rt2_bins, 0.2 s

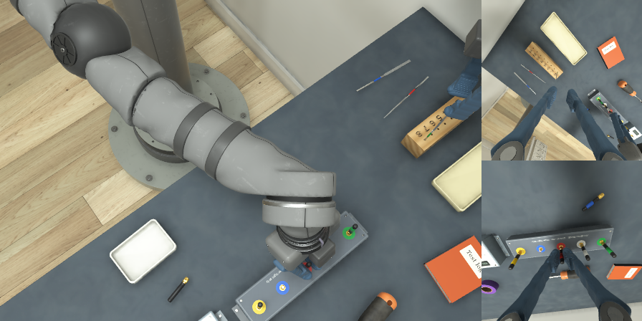R 748 -17 69, 22 7 -97, -22 98 2, 6. L 661 280 216, 0 0 -100, 71 -71 0, 22. Camera 801 -167 821, -33 18 -93, 48 88 0

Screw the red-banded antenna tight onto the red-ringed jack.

0 128 128 128 145 138 46 255 128 128 128 128 128 128 210
